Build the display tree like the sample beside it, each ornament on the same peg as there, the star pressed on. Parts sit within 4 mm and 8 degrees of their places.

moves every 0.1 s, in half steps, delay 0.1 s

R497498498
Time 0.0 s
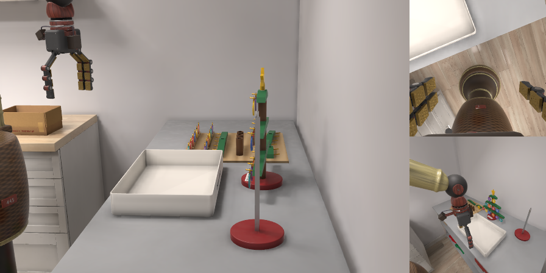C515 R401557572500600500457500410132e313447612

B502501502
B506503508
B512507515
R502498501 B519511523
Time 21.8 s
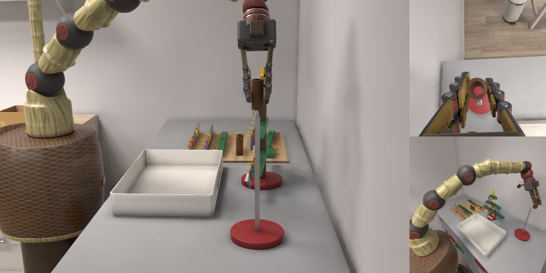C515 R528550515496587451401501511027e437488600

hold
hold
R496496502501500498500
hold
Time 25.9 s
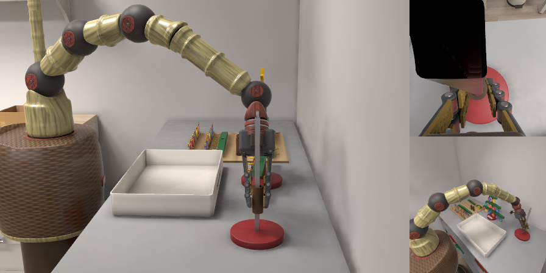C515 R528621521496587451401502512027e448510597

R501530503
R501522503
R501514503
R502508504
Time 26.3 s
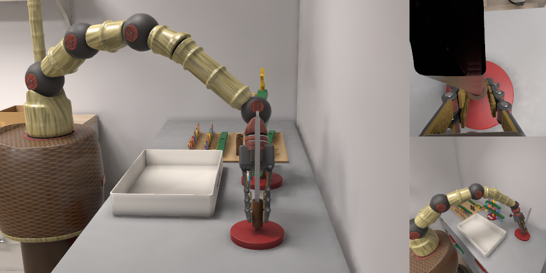C515 R528630521496587451401502511026e450516597

R502504504
hold
hold
hold
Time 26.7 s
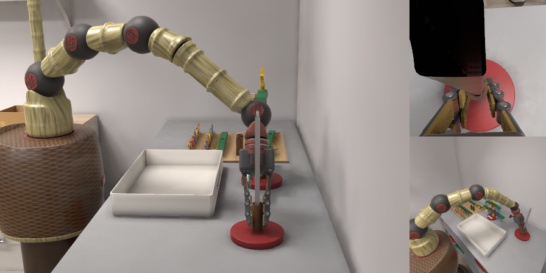C515 R528632521496587450401501511025e451517596

R501494503501500498515
hold
hold
hold
R502494504
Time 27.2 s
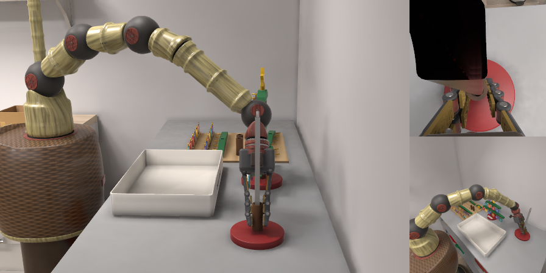C515 R528632521496587451401501511026e451517596

hold
hold
hold
hold
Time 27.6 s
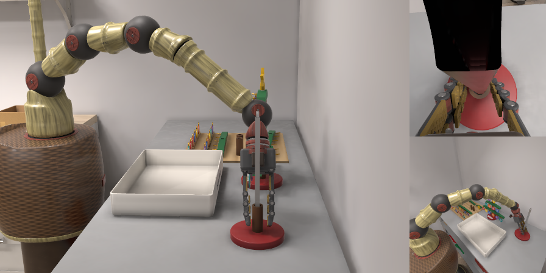C515 R529632521496587451401502511040e451517596

hold
hold
R498488506
R498478513
R498462528
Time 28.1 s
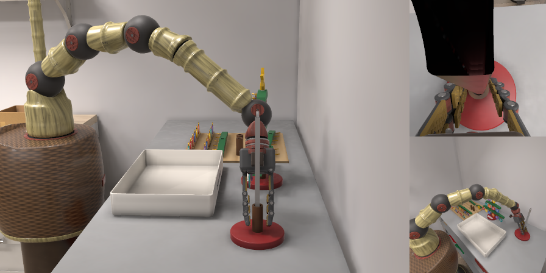C515 R529632521496587451401502511040e450517597

R500452543
R502444554
R496448560
R479456553
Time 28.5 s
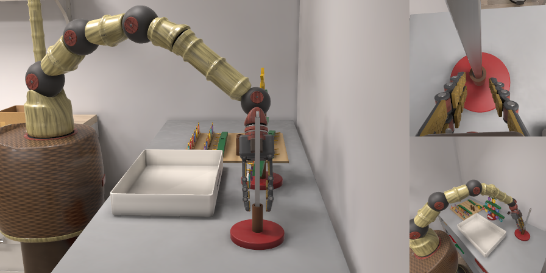C515 R529623529497587451401502511040e449509602

R455468542
R425478529
R404484525
R395488528
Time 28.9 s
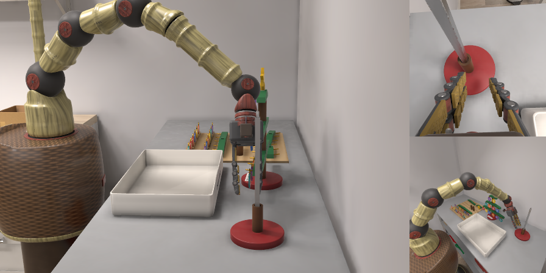C515 R521617538497587450401502511040e442497607

R397488539
R411488558
R433490578
R463492595
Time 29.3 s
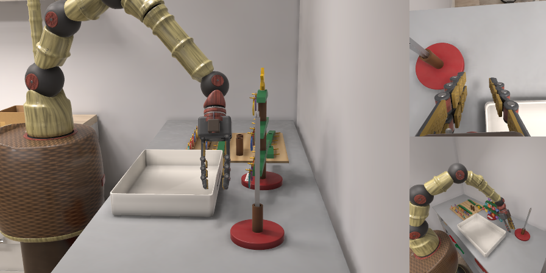C515 R500615546497587451401503511040e430484612

R487492609
R504492613
R510494615501500503500
R513494614
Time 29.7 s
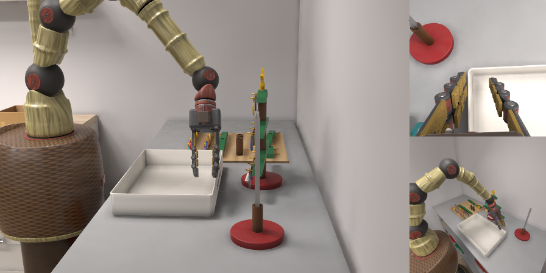C515 R496614567497587450401502511040e427478623

R513494614
R514492615
R514492615
R514494615
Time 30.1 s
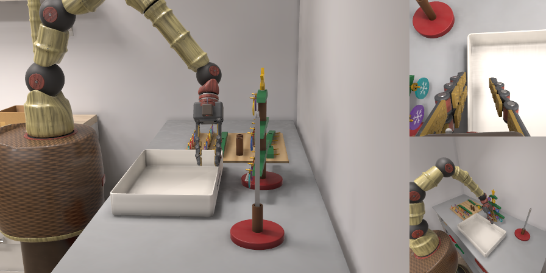C515 R498613591496586450401502511040e428477635

R513494614
R514494613
R514494613
R515494614
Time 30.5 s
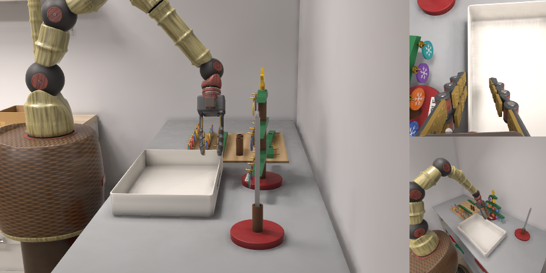C515 R501612615496586450401502511040e429478646

R514494613
R514494613
R514492613
R512494611
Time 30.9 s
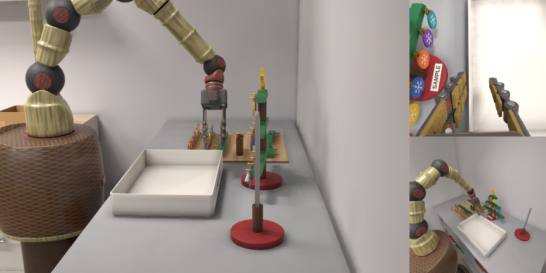C515 R504611639496586450401502511040e430480658

R512494609
R512494609502500501500
R513492610
R513494610
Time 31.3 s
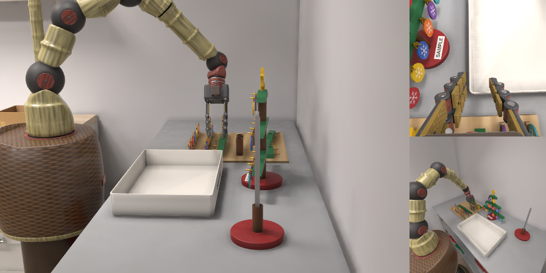C515 R507610662495586450401501511040e432484669

R512494609
R510494608
R512492609
R512496609
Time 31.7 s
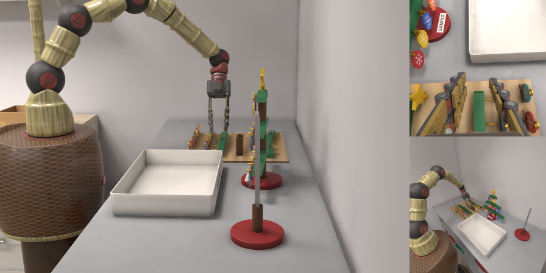C515 R510609686495586450401501511040e435490681

R512500609
R511508606
R511512603
R510516593
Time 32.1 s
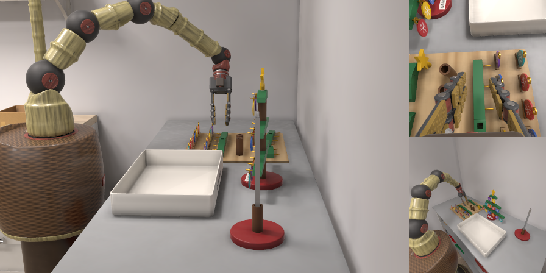C515 R512610710495586450401501511040e437500694

R508516582
R506516564
R504514548
R502510530
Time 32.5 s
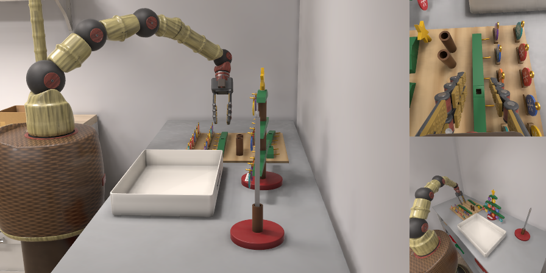C515 R514614728495586450401500511040e440512704

R501504517
R498498506
Re513514509
hold
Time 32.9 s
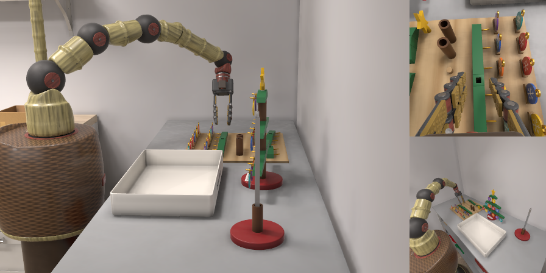C515 R515616733495586450401501511040e441517707

hold
R497506493
R497516491
R496532485
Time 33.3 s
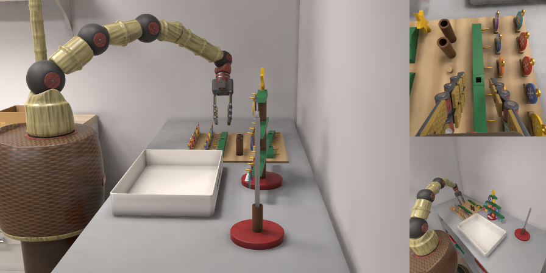C515 R515617733495587450401501511040e441516707

R495546482
R496554481
R497552483500500500500
R496544485
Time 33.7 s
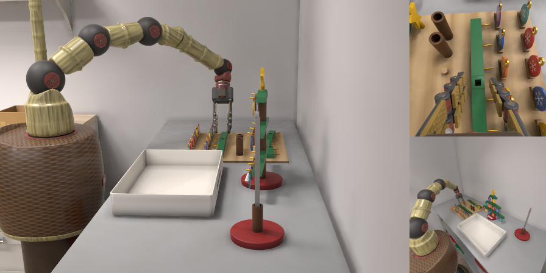C515 R515626730495587450401501511040e442520706

R496534488
R497520491
R497512493
hold
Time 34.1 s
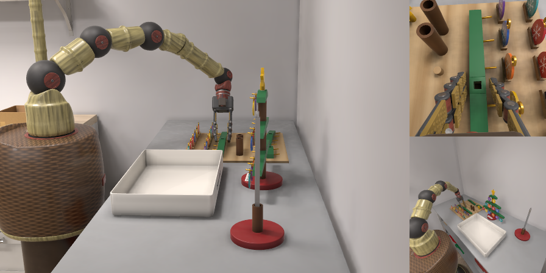C515 R514635728495586450401500511040e443524706

R498498496
hold
R498496496500500500480
hold
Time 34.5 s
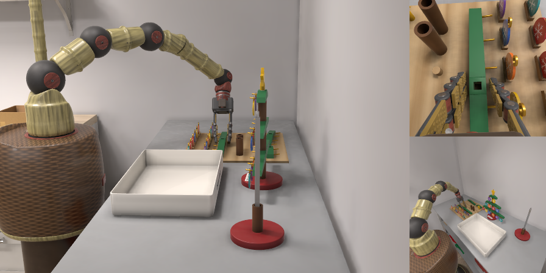C515 R515636728495586450401500511040e443524706

hold
hold
hold
hold
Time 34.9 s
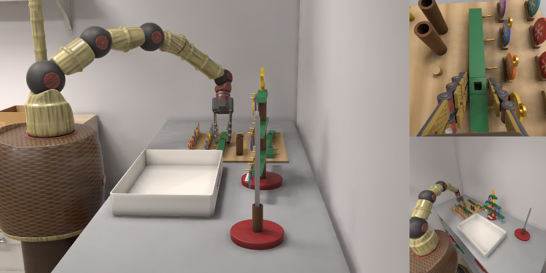C515 R515636728495586450401500511032e444524706

hold
hold
R497496498502500501491
hold
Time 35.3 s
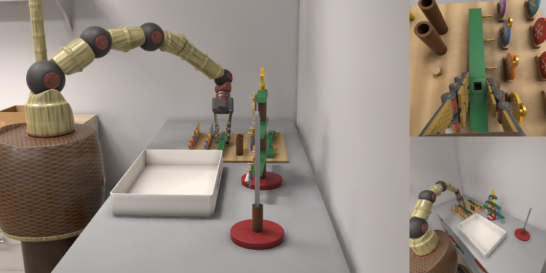C515 R514636728495586450401500511027e444524706

hold
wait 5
R499496494
R498496492
hold
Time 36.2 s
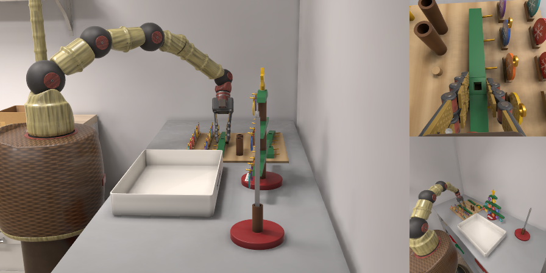C515 R515636727494586450401500511027e444524706

R498496496
hold
hold
R497490498
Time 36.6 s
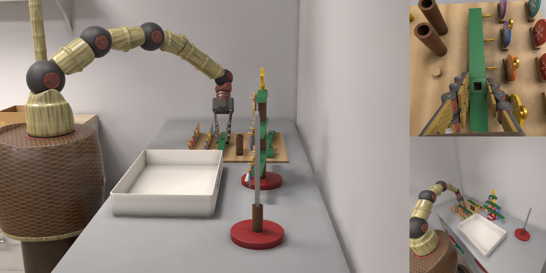C515 R515636727494587450401500511027e444524706

R497480498
R497462498
R497448498
R498428499
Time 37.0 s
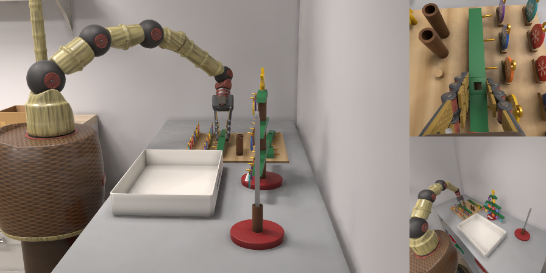C515 R514631727494587450401500511027e443521705

R498410499
R498396492
R497390483
R499392466
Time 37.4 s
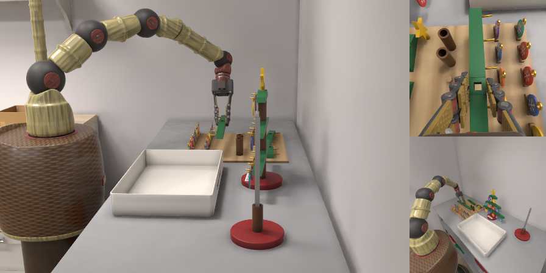C515 R515613726495587451401500511027e440511703

R498400446
R498418424
R499434408
R500446399
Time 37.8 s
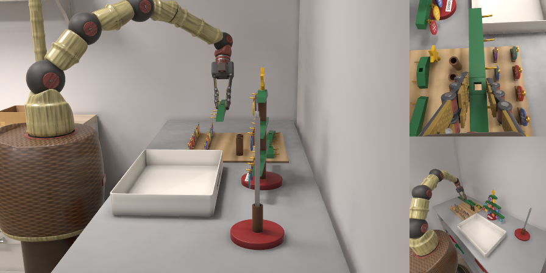C515 R515594714495587451401500511027e436496695

R499452396
R499456396
R501458395498500499500
R499458393
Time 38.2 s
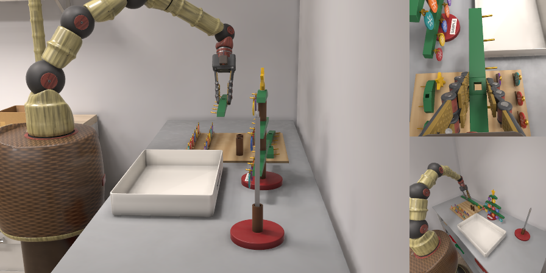C515 R515585692495587451401500511027e433484683

R499458393
R499456393
R501456395
R499456396
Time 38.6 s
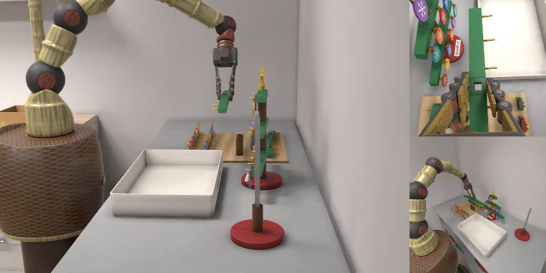C515 R516577670495587451401500511027e428476671

R498456395
R499456393
R499458393
R501458395
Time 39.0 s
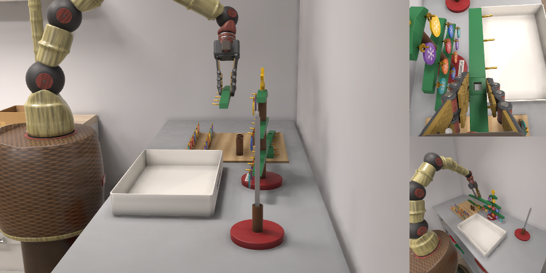C515 R516569648495587451401500511027e424470660

R501456395
R499456393
R499456393
R499458393
